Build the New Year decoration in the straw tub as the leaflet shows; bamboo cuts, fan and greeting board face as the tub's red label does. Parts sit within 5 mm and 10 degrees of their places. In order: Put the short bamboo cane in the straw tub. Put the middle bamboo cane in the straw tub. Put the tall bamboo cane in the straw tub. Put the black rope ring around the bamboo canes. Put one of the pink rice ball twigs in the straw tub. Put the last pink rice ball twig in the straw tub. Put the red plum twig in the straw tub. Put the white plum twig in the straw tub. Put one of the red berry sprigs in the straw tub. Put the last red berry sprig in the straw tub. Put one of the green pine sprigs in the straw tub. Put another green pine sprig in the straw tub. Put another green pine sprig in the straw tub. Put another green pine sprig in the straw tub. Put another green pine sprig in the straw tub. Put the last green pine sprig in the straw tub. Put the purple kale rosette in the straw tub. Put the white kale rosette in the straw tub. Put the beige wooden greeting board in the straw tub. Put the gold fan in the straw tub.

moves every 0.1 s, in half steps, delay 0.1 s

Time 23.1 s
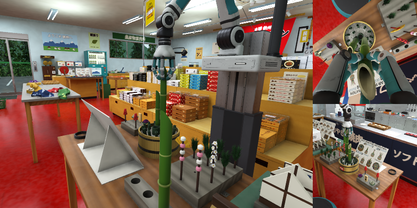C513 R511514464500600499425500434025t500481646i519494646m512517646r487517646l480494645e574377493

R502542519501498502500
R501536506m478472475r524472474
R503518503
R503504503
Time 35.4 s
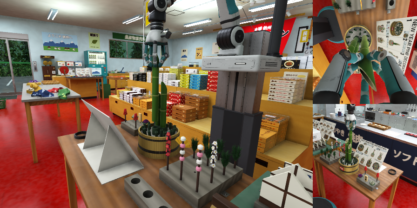C513 R500499458499600500409499542025t500481646i519494646m512517646r487517647l481494646e576377492

R508536547
R504542524
R502536510
R502520504500500500500
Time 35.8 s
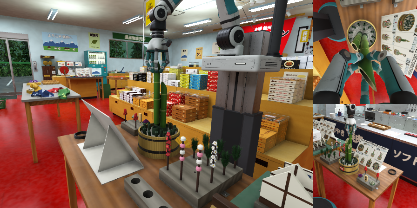C513 R502506466500600500409500541025t500481646i519494646m512517646r487517647l481494645e575377495

R501506502
hold
hold
Ri467510475m480470474l531512476
R498498501
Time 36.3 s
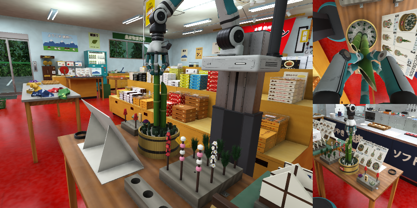C513 R502508466500600500409500541025t500481646i519494646m512517646r487517647l481494645e573378494

R497500499
R498502501
R501506502
R501508502
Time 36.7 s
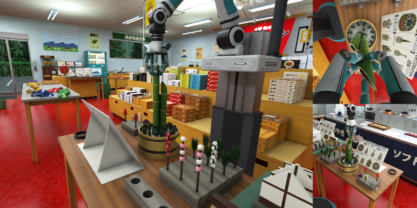C513 R501509466500600500409500541025t500481646i519494646m512517646r487517647l481494645e572378494

R501508502
R501508502
R501508502
R501510502
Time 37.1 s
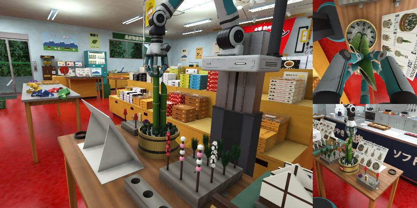C513 R501511466500600500409500541025t500481646i519494646m512517646r487517647l481494645e571379493

R502510504
R503508503
R503508503
R503508503
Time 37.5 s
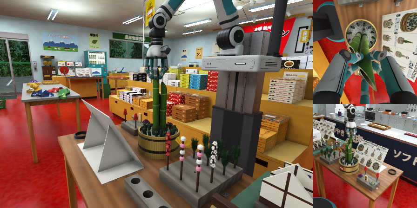C513 R501513466500600500409500541025t500481646i519494646m512517646r487517647l481494645e569380493

R502508504
R502508504
R503510503
R503510503
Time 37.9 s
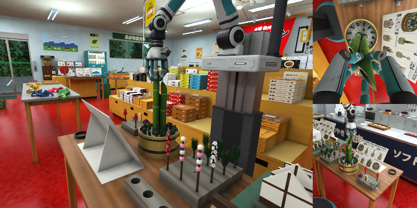C513 R501516466500600500409500541025t500481646i519494646m512517646r487517647l481494645e568380492

R503508503
R503508501
R501508502
R501508502
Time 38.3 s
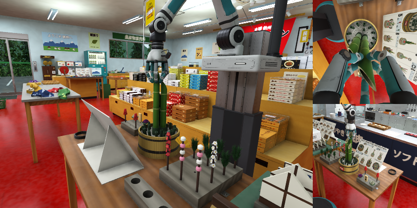C513 R502518466500600500409500541025t500481646i519494646m512517646r487517647l481494646e567381492

R502510504t500520488i471510480m482474479r520474478l527511480
Rt500509496i487504493m492488493r509488493l512505493
R501502502t500499500i499500500m500499500r500499500l500500501
R501500502i501500500m500501500r499500500l499500500
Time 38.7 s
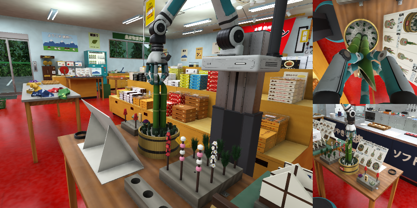C513 R502520466500600500409500541026t500480646i519494646m512517646r487518647l480494646e565382491

Rr500500499
Rt500500499i500500499m500500499r500500499l500500499
Rt500498499i501500499m501501499r499501499l499500499
Rt500494499i507498499m504504499r497505499l494498499
Rt500492500i509497500m505506500r496506500l492498500
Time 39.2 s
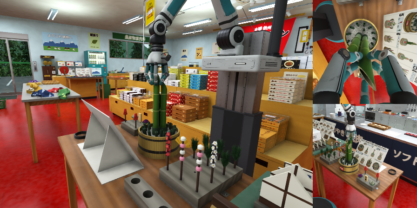C513 R501520466500600500409500541031t500478646i521493646m514520646r486520647l478493646e565382491

Rt500494501i507498501m503504501r497504500l494498501
R503484501i503499501l497499501
R503466501
R501450502
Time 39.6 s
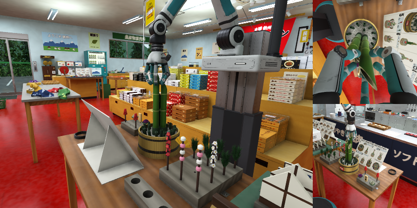C513 R502519466500600500409500541044t500470646i529491647m518524647r482524646l472491646e566381491

R502440504
R501436502
R501436502
R501438502
